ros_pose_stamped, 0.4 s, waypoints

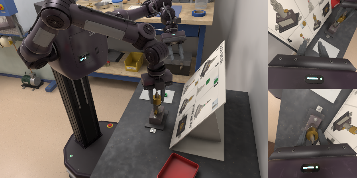R 527 19 114, 0 0 -100, 58 82 0, 35. L 469 251 181, 57 -42 -71, -59 -81 0, 36. Base. Camera 937 -513 670, -57 57 -60, 74 67 -7
right_pose: {position: {x: 0.5274, y: 0.0192, z: 0.1143}, orientation: {x: 0.304, y: 0.953, z: 0.000, w: 0.002}}
right_gripper: {position: 0.0346}
left_pose: {position: {x: 0.4688, y: 0.2509, z: 0.1810}, orientation: {x: 0.878, y: -0.289, z: 0.362, w: 0.119}}
left_gripper: {position: 0.0358}
base: {forward: 0.0000, left: 0.0000, turn_left: 0.000}

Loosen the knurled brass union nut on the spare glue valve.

right_pose: {position: {x: 0.5259, y: 0.0187, z: 0.1147}, orientation: {x: 0.311, y: 0.950, z: -0.001, w: 0.001}}
right_gripper: {position: 0.0496}
left_pose: {position: {x: 0.4680, y: 0.2507, z: 0.1815}, orientation: {x: 0.878, y: -0.289, z: 0.363, w: 0.119}}
base: {forward: -0.0001, left: 0.0001, turn_left: 0.000}
